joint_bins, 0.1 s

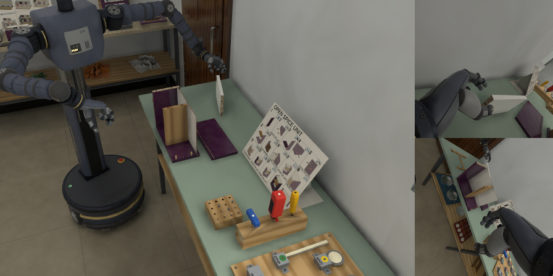R joints 86 36 -74 59 114 -75 -86, 673 -198 1196, 34 6 -94, -17 99 0, 45, tips 15 17 125, 24 77 126, 6 77 125, -10 40 66, -21 39 60. L joints 62 88 -134 64 78 57 106, 386 678 1009, 76 -55 -36, -59 -81 1, 45, tips 15 -17 124, 24 -77 125, 6 -77 126, -10 -40 66, -21 -39 60. Torso joints 848. Base. Camera 1828 -670 2086, -58 52 -63, 66 75 1

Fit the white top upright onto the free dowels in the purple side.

128 129 128 129 128 128 129 119 128 128 128 128 128 128 128 128 128 128 128 128 128 128 128 112 119 137 120 136 133 127 120 128 128 128 128 128 128 128 128 128 128 128 128 128 128 128 128 128 128 128
